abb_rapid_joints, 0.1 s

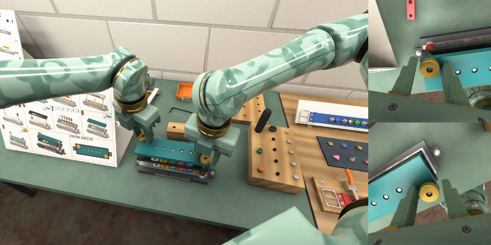R joints 108 47 -110 137 114 -91 -16, 323 -170 129, -1 1 -100, -75 -66 0, 36. L joints 103 4 -105 85 -109 92 -3, 455 -34 128, 0 0 -100, -81 -58 0, 36. Torso joints 350. Base. Head -22 49. Camera 134 -30 524, 61 -25 -75, -38 -93 0
T_ROB_R: MoveAbsJ [107.6,46.9,-109.8,136.7,114.5,-90.7,-15.6], vmax, fine, tool0;
T_ROB_R: g_MoveTo 36.0;
T_ROB_L: MoveAbsJ [103.0,4.3,-104.5,84.9,-109.3,91.6,-2.9], vmax, fine, tool0;
T_ROB_L: g_MoveTo 36.0;
Set_torso [349.9];
Set_base [0.0,0.0,0.0];
Set_head [-22.2,48.6];

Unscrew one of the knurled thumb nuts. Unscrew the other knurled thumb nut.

T_ROB_R: MoveAbsJ [110.7,45.9,-113.3,136.6,113.9,-87.3,13.1], vmax, fine, tool0;
T_ROB_L: MoveAbsJ [104.7,3.8,-106.6,84.9,-106.4,89.2,-32.1], vmax, fine, tool0;
Set_head [-22.3,48.5];
